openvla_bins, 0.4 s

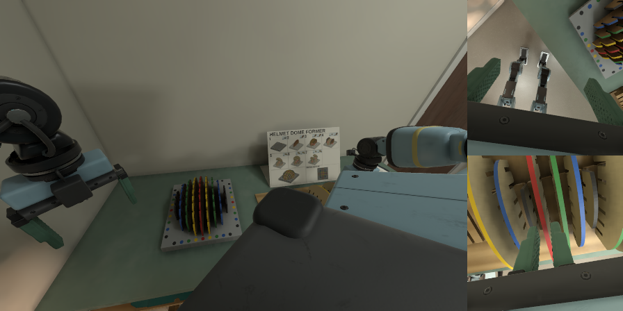R 477 144 645, 0 83 56, 98 -10 15, 16. L -260 117 300, 0 82 57, 66 -43 62, 110. Base. Head -49 34. Camera 624, 0 -83 -56

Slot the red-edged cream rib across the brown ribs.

128 132 130 128 128 128 37 128 128 128 128 128 128 255 128 128 128 128 128
